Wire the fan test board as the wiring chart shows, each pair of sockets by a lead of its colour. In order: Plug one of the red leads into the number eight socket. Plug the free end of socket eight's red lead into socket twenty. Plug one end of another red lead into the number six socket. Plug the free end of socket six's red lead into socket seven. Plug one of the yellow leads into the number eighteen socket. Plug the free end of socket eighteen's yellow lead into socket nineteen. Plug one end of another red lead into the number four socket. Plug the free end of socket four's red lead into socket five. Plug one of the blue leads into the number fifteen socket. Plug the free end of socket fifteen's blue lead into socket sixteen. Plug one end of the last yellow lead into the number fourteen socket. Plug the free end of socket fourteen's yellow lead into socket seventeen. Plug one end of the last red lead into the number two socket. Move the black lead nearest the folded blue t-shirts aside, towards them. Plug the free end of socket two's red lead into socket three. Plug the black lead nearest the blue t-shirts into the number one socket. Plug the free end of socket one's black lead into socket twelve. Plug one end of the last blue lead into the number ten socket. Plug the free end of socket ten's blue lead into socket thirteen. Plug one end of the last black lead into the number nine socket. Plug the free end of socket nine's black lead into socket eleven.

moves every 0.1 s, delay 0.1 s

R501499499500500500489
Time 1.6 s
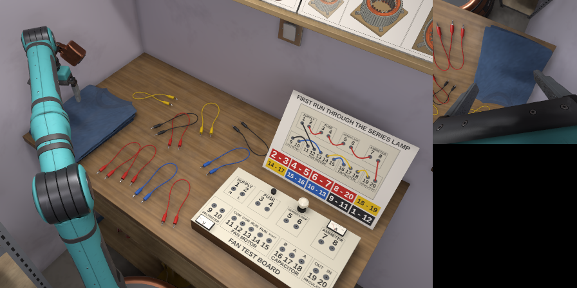C548 R364736511500600500400500509110

R509501492499500500500
R522505481497501501485
R537508468495501501500
R547510459494502501486
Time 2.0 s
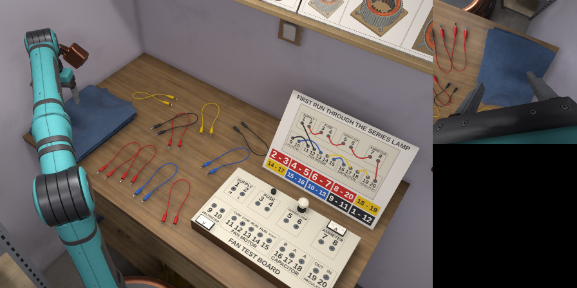C548 R368737508500600498400500509085

R551512455493502500500
R553512454493502500486
R553513454492502500500
R554513454492502501486
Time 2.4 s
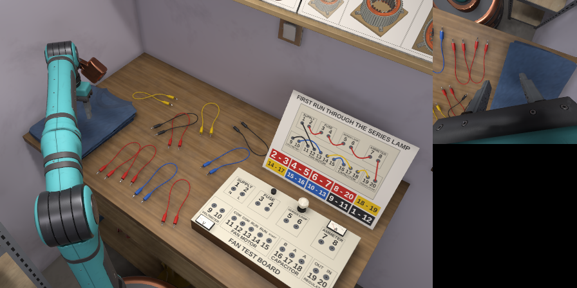C548 R387742492498599489401500512057

R554513454492502501500
R554513454493502500486
R554513453493502500500
R553513453492501500497
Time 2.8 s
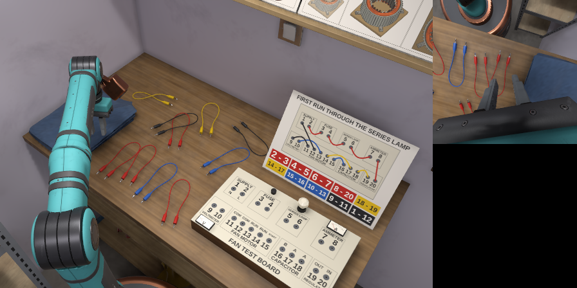C548 R404747476497598481401499514029

R553514453492501500500
R553514454492501500500
R553514454492502500500
R553514454492502500500
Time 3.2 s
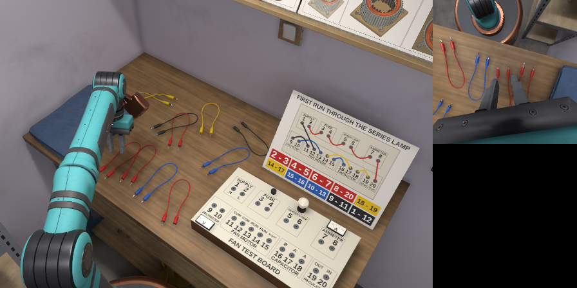C548 R419751463495596474401499515026

R553514454492502500500
R553515454492502500500
R553515454492501500500
R553516454493501501500
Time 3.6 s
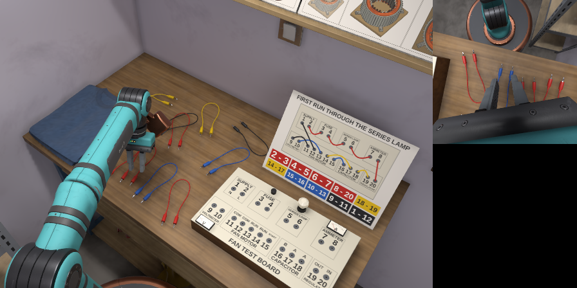C548 R438757445493593464402499519026

R552518455493501501500
R552521455492502500500
R548526459492502500500
R542530464493501500500
